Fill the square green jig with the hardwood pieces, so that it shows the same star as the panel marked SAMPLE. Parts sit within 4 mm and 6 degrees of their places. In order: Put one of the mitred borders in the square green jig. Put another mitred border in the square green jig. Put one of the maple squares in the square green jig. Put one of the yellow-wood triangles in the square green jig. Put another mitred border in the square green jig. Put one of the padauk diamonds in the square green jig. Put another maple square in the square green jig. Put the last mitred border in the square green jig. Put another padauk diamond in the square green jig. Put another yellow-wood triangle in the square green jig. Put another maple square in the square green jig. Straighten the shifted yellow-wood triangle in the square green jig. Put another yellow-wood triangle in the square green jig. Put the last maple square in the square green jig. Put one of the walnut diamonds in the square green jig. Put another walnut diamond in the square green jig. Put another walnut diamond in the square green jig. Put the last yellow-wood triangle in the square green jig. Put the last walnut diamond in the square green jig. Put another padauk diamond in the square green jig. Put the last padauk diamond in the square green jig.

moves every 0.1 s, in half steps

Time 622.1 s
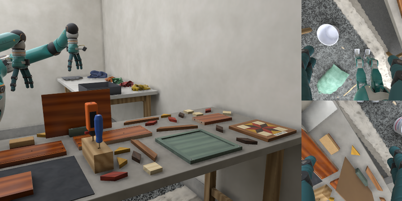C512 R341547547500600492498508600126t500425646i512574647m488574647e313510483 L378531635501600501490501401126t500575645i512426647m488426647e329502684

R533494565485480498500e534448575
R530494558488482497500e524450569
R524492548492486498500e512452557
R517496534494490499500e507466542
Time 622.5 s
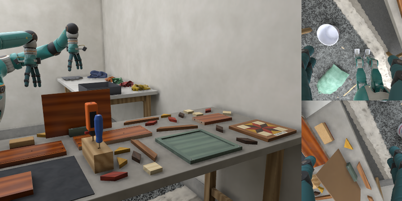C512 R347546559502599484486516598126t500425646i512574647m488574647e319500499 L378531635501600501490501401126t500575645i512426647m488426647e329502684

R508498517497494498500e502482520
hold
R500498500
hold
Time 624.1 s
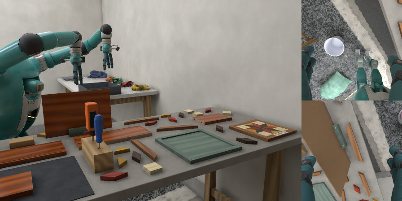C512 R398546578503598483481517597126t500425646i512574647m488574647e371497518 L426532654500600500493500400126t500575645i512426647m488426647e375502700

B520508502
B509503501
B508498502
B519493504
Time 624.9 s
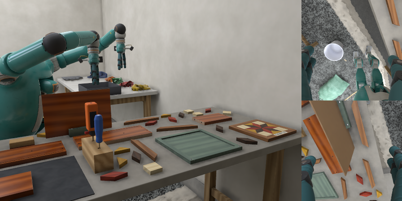C512 R426546575504599483478517596126t500425646i512574647m488574647e398497515 L451531651500600501496501400126t500575645i512426647m488426647e396502698

B552485509
B544487508
B534490506
B520494503
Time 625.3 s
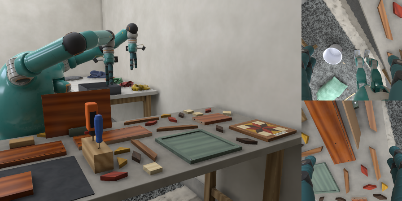C512 R444546571504599483476517596126t500425646i512574647m488574647e420497510 L467531648500600501498501400126t500575645i512426647m488426647e414502693

hold
hold
hold
hold
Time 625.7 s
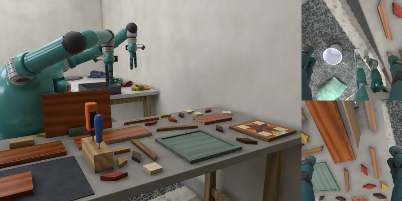C512 R444545571505598483476517596126t500425646i512574647m488574647e421497510 L467531649501600500498501400126t500575645i512426647m488426647e415502692

hold
hold
hold
hold
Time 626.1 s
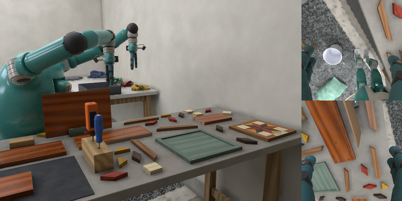C512 R444546571504598483476517596126t500425646i512574647m488574647e422497510 L468531648501600501498501400126t500575645i512426647m488426647e415502692

hold
hold
hold
hold
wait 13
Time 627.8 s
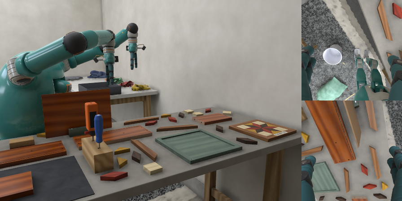C512 R445546571504599483476517596126t500425646i512574647m488574647e422497510 L468531648501600501498501400126t500575645i512426647m488426647e415502692

R510524511500496500500t500501500i500499500m500499500e501494510
R520548522500494500500t500510500i500490500m500490500e508504521
R527566528500492500500t500512500i500488500m500488500e516524527
R532578532500490500500t500511500i500489500m500489500e521538531
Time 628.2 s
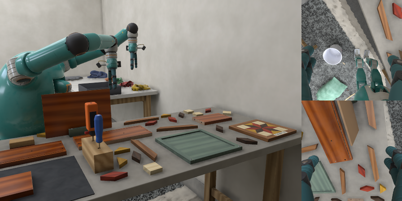C512 R448555575505598483472517594115t500433646i512565647m488565647e423499514 L468531648501600501498501400126t500575645i512426647m488426647e415502692

R535586535500488500500t500508499i500490499m500490499e522546537
R535588538501486498500t500506500i500489500m500489500e521550541 L500500500
R535592538501486498500t500506500i500489500m500489500e519552542
R537590539499488497500t500506500i500488500m500488500e517556545
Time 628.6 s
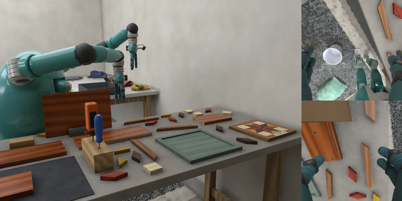C512 R456575583506599484463517591094t500442646i512553647m488553647e428510523 L468531648500600501498501400126t500575645i512426647m488426647e415502692

R535586538499488497500t500507499i500489496m500489496e514562546
R533586534500488500500t500508500i500489492m500489492
R532574532501490498500t500508500i500487486m500487486
R525564527501490498500t500509497i500488487m500488487
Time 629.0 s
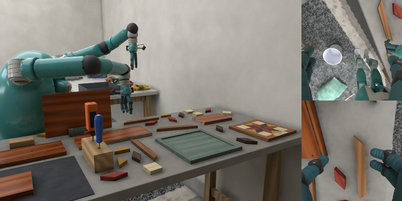C512 R464593591508598484456518588070t500451646i512537639m488537639e430523533 L468531648501600501498501400126t500575645i512426647m488426647e415502692

R520552522501492498500t500509494i500490491m500490491
R516538517501494498500t500509490i500497496m500497496
R508520510t500512487i500497499m500497499
Rt500511489
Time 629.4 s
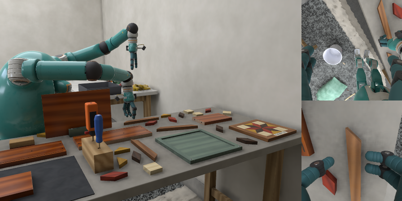C512 R467601595509598485452517586048t500463636i512529631m488529631e430529538 L468531648501600501498501400126t500575645i512426647m488426647e415502692

R501500498500500500500t500508496i500499500m500499500
Rt500500504i500495499m500495499
R500500500t500496503i500499500m500499500
Rt500499497i500501500m500501500
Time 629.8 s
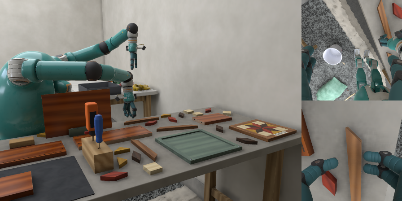C512 R467601595509598485452517586040t500468634i512526630m488526630e430529538 L468531648501600501498501400126t500575645i512426647m488426647e415502692

R502502501t500502495i500502500m500502500
R510518506
R518534513t500502499
R513538510t500502500
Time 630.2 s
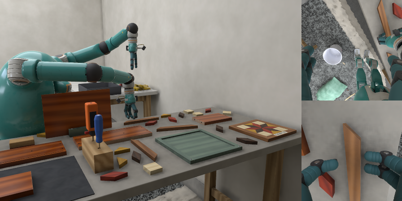C512 R469605597508598485452517586040t500470629i512527630m488527630e430532541 L468531648500600501498501400126t500575645i512426647m488426647e415502692

R505532503
R501518498
R500506500
R500500500
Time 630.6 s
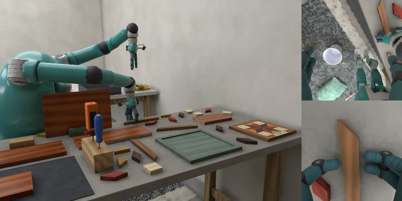C512 R470610597509598485452517586039t500472629i512527630m488527630e429534543 L468531648501600501498501400126t500575645i512426647m488426647e415502692

hold
Rt500504500i500496500m500496500
Rt500505500i500495500m500495500
hold
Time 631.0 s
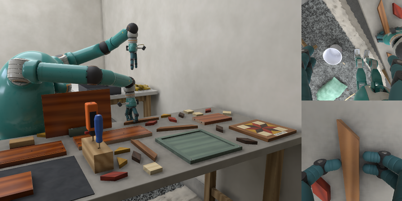C512 R470610597509598485452517586032t500475629i512524630m488524630e429534543 L468531648501600501498501400126t500575645i512426647m488426647e415502692

Rt500503500i500495500m500495500
Rt500502500i500496500m500496500
Rt500502500i500496500m500496500
Rt500501500i500496500m500496500
Rt500498500i500500501m500495500
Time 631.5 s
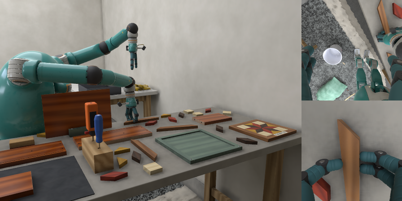C512 R470610597509598485452517586025t500477630i512519631m488519630e429534543 L468531648501600501498501400126t500575645i512426647m488426647e415502692

Rt500502498i500499499m500499499
Rt500507496i500495497m500496497
Rt500513494i500491496m500493496
Ri500491496m500492496
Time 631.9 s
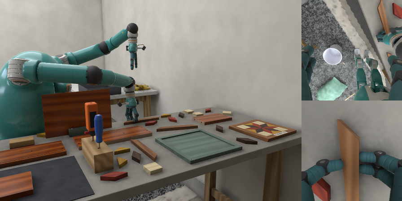C512 R470610597509598485452517586023t500479628i512519630m488519630e429534543 L468531648500600501498501400126t500575645i512426647m488426647e415502692

Rt500512495i500490496m500490496
Ri500489495
Rm500489495
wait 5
L497502498500498500500
L480512490500486500500e487490513
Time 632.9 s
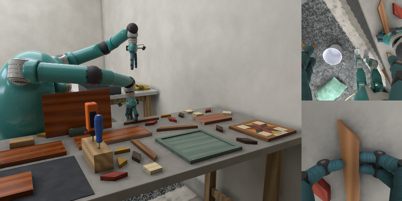C512 R470610597509598485452517586022t500479628i512519630m488519630e429534543 L468531648501600501499501400126t500575645i512426647m488426647e415502693

R500498500 L462524481498474499500e475480525
R500488500e500486500 L445532475497462501500e469482530
R501474498 L433540468497454501500e471492532
R502458489500504500500 L427546462496448500500
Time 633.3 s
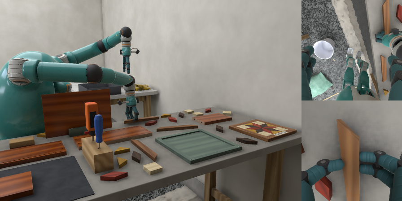C512 R470607597509598485452518586022t500479629i512518630m488518630e430532542 L456538643501600499526499403126t500575645i512426647m488426647e409499699

R502456473500510500500 L425552458496446500500
R508454449500518500500 L427550455496444500500
R511462422500524500500 L430552450497444501500
R512470409498528499500 L433554445497444501500
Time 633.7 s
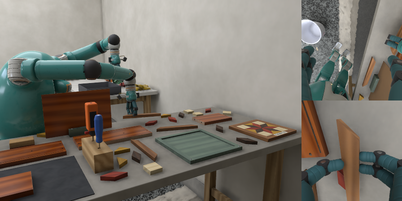C512 R471597586507598484463518591022t500479629i512518630m488518630e430526532 L440550633503600498563496422126t500575645i512426647m488426647e407500702

R511478406498530499500e496480430 L438554441496444500500
R510488415500526500500e494484437 L442554438496444500500
R510494426500522500500 L444554435498444499500
R508498441498518499500 L447554430498444499500
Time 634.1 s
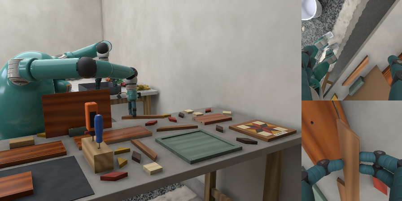C512 R474594567504598482482518597022t500479629i512518630m488518630e429523518 L427563620506600498589493455126t500575645i512426647m488426647e413501695

R507500455497514501500 L451554427498444499500
R503500476 L459554425499444497500
R501500494500502500500 L463554423499444497500
R500500500 L466552418499444497500
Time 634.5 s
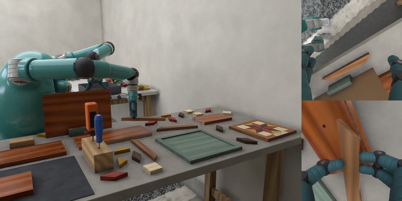C512 R474594561503598481488519597022t500479629i512518630m488518630e428523514 L418575603510600500599490496126t500575645i512426647m488426647e424503675

L469552417499444497500
L473550418499446497500
L478546421499448497500
L484542431501454498500
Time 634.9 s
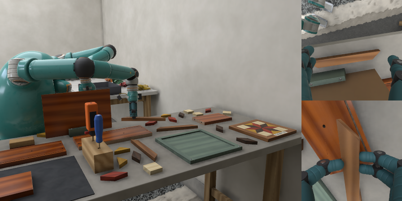C512 R474594561503598481488519597022t500479629i512518630m488518630e428523514 L412586585511599505593488536126t500575645i512426647m488426647e430509650

L487536441501462498500
L491528454501470498500
L493520465498478499500
L495510481498488499500
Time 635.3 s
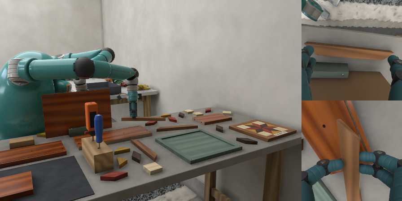C512 R474594561503598481488519597022t500479629i512518630m488518630e428523514 L410592575511599508582486555126t500575645i512426647m488426647e430514636

hold
hold
hold
Rt500511496i500489495m500489494 L500500500
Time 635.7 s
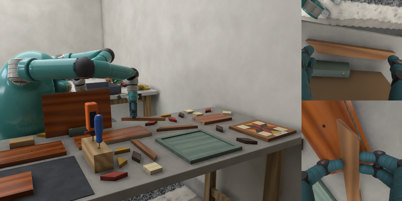C512 R474594561503598481488519597022t500479629i512518630m488518630e428523514 L410593574512599508580486558126t500575645i512426647m488426647e430514635

L503508502
L510522504
L513532506500502500500
L511538505
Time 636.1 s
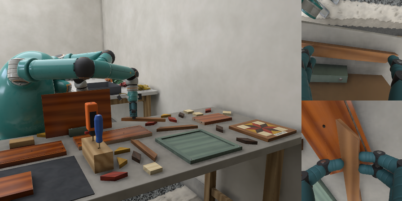C512 R474594561503598481488519597022t500479630i512518630m488518630e428523514 L412598575511599508581486557126t500575645i512426647m488426647e430517636

L508536502
L503528502
Rt500513492 L500518500
hold
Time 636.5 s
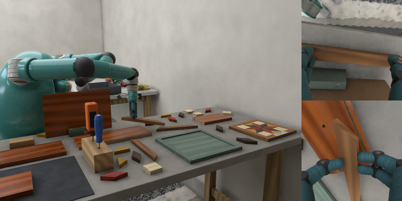C512 R474594561503598481488519597021t500478631i512517630m488516629e428523514 L413601575510599506581489557126t500575645i512425646m488425646e430520638

L505514503
L517514511
L529512518i500503501m500503501
L542510524i500506503
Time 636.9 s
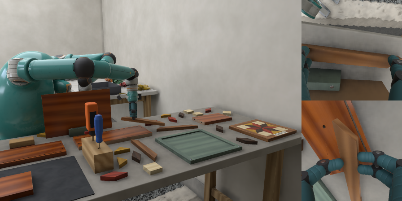C512 R474594561503598481488519597021t500478631i512517630m488516629e428523514 L416602577509599506582490557126t500575645i512419643m488419644e431521641

L550508529i500509504m500509504
Ri500492496m500492496 L554508531i500511505m500511505
L554508531i500513505m500512505
L552508530i500514506m500514506e500492519
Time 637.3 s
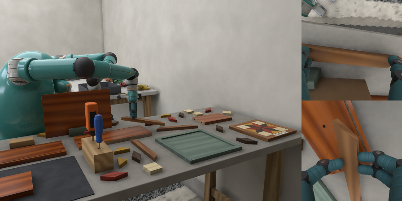C512 R474594561503598481488519597021t500478631i512517630m488517629e428523514 L426602582509599506581490557126t500575645i512420644m488420644e432521648

L551510532i500515506m500514506e498492518
L551510532i500516506m500515506
L546510528i500516506m500515506
L537512523i500516505m500515505
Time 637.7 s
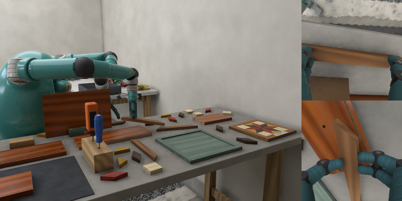C512 R474594561503598481488519597021t500478631i512517630m488517629e428523514 L435602587508600505582490557126t500575646i512423645m488423646e431520654

L529512518i500516506m500515505
L516512512i500516506m500516505
L506504509i500516505
L503492507
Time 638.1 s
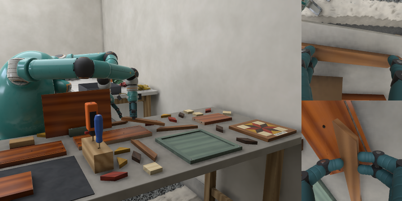C512 R474594561503598481488519597021t500478631i512517630m488517629e428523514 L438601588508600506581490557126t500575646i512430648m488430648e431519656

L502476504
L500464500i500506502m500505502
L497466498i500492498m500492498
L498484499i500488497m500489497
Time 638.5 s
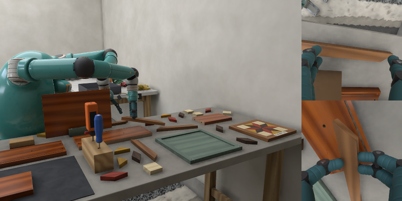C512 R474594561503598481488519597021t500478631i512517630m488517629e428523514 L437595589511599508581487557123t500575646i512435650m488434650e431515655

L500496500i500489496m500490496
Rt500514491m500492497
Lm500497499
R507500493500504500500 L504500500500510500500t500491500i500507499m500507499
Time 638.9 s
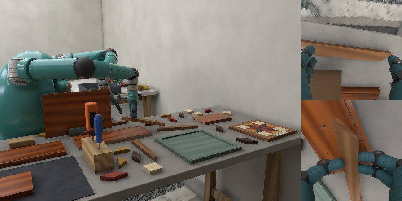C512 R475594561503598481489519597021t500479630i512517630m488517630e428523514 L438594589511599508581486556126t500575646i512427647m488427647e431515655

R521500478500512500500 L508500502498524503500t500488500i500512500m500512500
R532500468500518500500 L514500504496538507500t500488500i500511500
R534500464501520498500 L517502506495548509500t500491500i500511500m500511500
R532500468501518498500 L521502508495556509500t500493500i500511500m500511500
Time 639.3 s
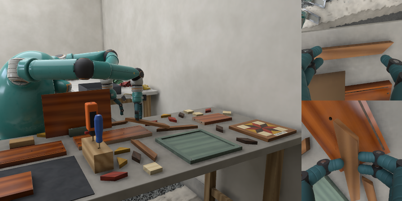C512 R481594554500598481502519598021t500479630i512517630m488517630e428524514 L441595590507600502595492529102t500560646i512442647m488441647e430516659

R526500474500514500500 L521504508496560510500t500494500i500511500m500511500
R518500483498510499500 L522506506498564511500t500494500i500511500m500511500
L522508506500566512500t500494499i500511496m500511497
L522508506501566510500t500493499i500511493m500511493
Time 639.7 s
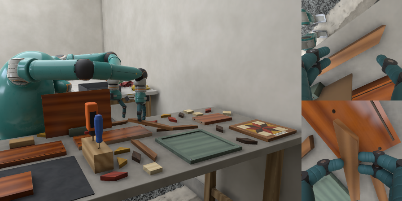C512 R484594551499598481508519598021t500479630i512517630m488517630e428525515 L445596591499600500598501481080t500553646i512456645m488456646e430520662

L520510505504564509500t500492500i500512487m500512488e503510488
L518512504504564509500t500491497i500512487m500512486e504508479
L518514504505566510500t500491494i500511490m500511490
L516514505506564509500t500491491i500504496m500503495
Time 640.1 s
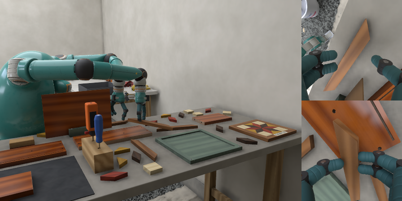C512 R484594551500598481508519598021t500479630i512517630m488517630e428525515 L450598592492599506577510437055t500542642i512470631m488470631e431522658

L514514504507560507500t500489488i500503499m500503499
L512512503507552504500t500489490
L511512502505544503500t500492495m500501500
L508508502503530502500t500500504i500504499m500504499
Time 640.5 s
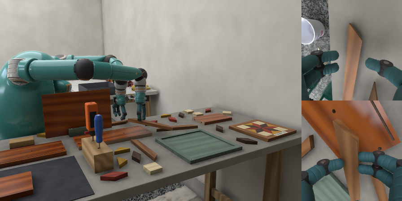C512 R484594551500598481508519598021t500479630i512517630m488517630e428525515 L452601593492599514548517414041t500530631i512472631m488472631e432525652

L503504499502514501500t500506504i500501500m500501500
L500500500t500500498
Lt500497495i500499500
L500500500t500495495
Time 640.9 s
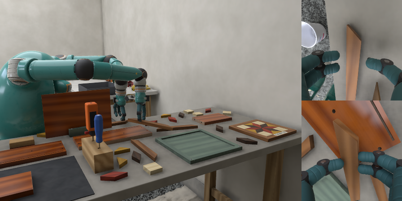C512 R484594551500598481508519598021t500479630i512517630m488517630e428525515 L452601593492599515545517412041t500531631i512473631m488473631e432525652

L495510497
L484526495500498500500t500498499
L483536494
L490536496
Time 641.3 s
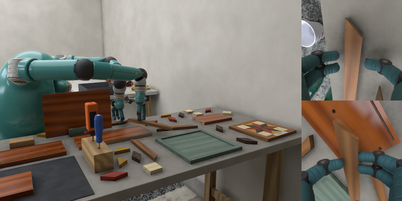C512 R484594551500598481508519598021t500479630i512517630m488517630e428525515 L450606592492599515546517413039t500529629i512473631m488473631e432528651

L497526501
L500512500
hold
L500500500
Rt500514490i500492496m500492497
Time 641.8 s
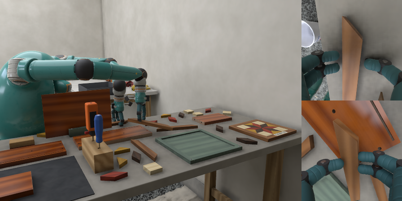C512 R484594551500598481508519598021t500479630i512517630m488517630e428525515 L450609592492599515546517413038t500528629i512473631m488473631e432530651

Lt500496501i500505500m500505500
Lt500496500
Lt500496500i500505500m500505500
Lt500497500i500505500m500505500
